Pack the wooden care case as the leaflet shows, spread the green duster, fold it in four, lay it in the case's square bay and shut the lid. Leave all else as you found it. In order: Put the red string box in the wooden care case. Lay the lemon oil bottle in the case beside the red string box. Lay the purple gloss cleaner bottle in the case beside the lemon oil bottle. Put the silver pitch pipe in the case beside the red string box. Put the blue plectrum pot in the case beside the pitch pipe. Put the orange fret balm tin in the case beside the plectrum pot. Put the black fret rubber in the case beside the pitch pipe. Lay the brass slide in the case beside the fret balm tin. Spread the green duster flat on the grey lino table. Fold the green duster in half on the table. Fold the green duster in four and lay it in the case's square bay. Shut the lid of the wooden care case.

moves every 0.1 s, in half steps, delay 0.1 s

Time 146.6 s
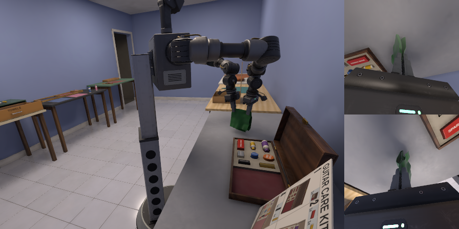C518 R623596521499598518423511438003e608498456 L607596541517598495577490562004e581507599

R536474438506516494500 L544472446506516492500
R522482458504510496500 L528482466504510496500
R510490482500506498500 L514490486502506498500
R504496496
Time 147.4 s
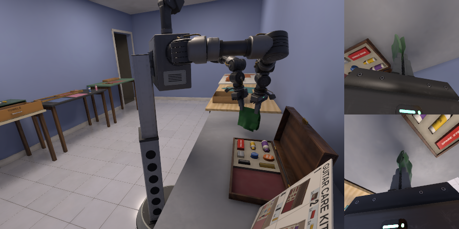C518 R628592511503598520418514444003e608496445 L614592532520598496582485555004e582502589

hold
hold
hold
hold
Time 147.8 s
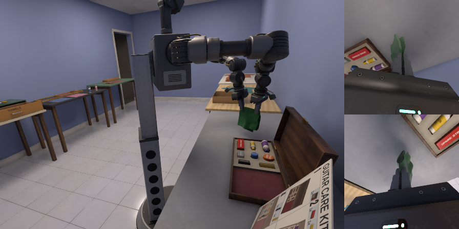C518 R628592511503598520418514444003e608496445 L614592532521598496582485555004e582502589

hold
hold
hold
hold
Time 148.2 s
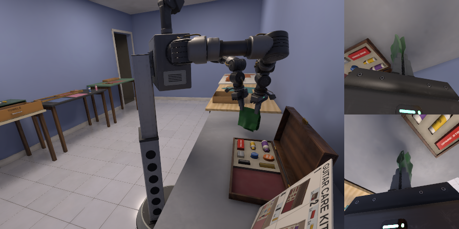C518 R628592511503598520418514444003e608496445 L614592532521598496582485555004e582502589

hold
B500500499
B500500494
B500500484
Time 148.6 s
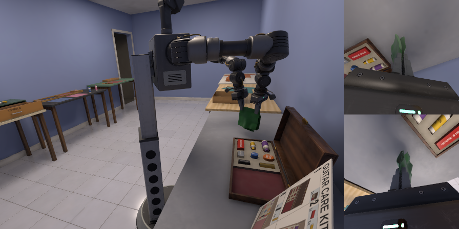C518 R628592511503598520418514445003e607496445 L614592532520598496582485555004e583502588

B500500472
R500500496 L500500496 B500500462
R500500494 L500500494 B500500453
B500500444
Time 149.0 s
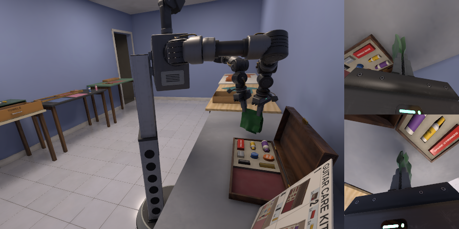C518 R626592496506598520413514453003e599496433 L615592518520598494587485547004e589502578

B500500436
R498498498 B500500429
R498498498500502498500 L498498498 B500500424
B500500419
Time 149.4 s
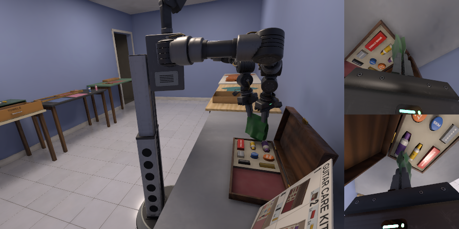C518 R619592468510598518405515471003e580496411 L612592493518598490595485529004e599502556

B500500416
R498500498 B500500415
L498500500 B500500416
B500500416
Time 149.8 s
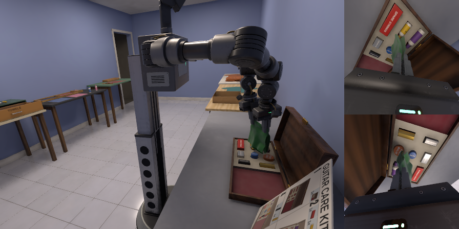C518 R603592437514598515401515495003e551496391 L602592462515598486599485505004e605502527

B500500420
B500500423
B500500429
B500500436
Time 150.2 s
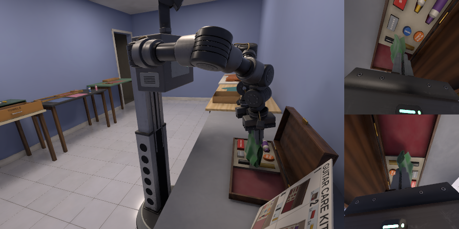C518 R582592412517598512403515517003e521496379 L587592437512598483597485483004e603502500

B500500445
R502498504 L502500504 B500500452
B500500462
B500500472
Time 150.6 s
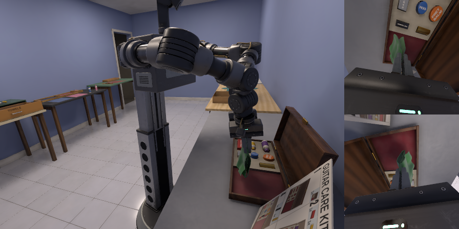C518 R566592400519598509406515531003e502496375 L574592424510598481594485469004e600502483

R502500502 L502498502 B500500483
R504500502 L504498504
hold
hold
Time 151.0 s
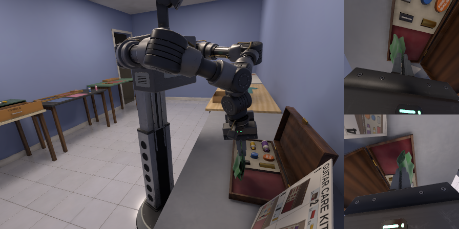C518 R563592397519598509407515534003e498496375 L572592421509598481593485466004e599502480

R500500500500500500500
hold
hold
R500500500
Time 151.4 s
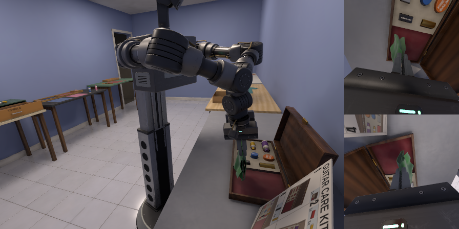C518 R563592397519598509407515533003e498496375 L572592421509598481593485467004e599502480

hold
hold
hold
hold
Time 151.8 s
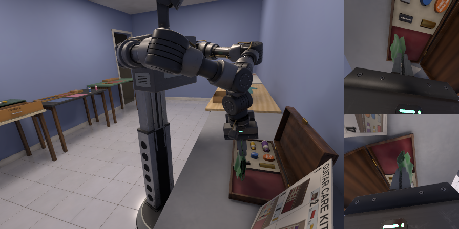C518 R563592398519598509407515533003e498496375 L572592422509598481593485467004e599502480

hold
hold
hold
hold
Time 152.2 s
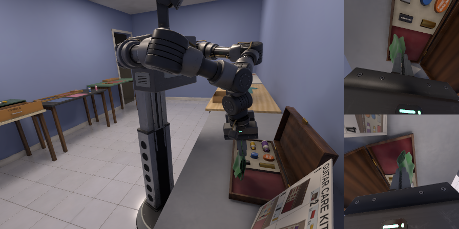C518 R563592397519598509407515533003e498496375 L572592421509598481593485467004e599502480

hold
hold
hold
hold
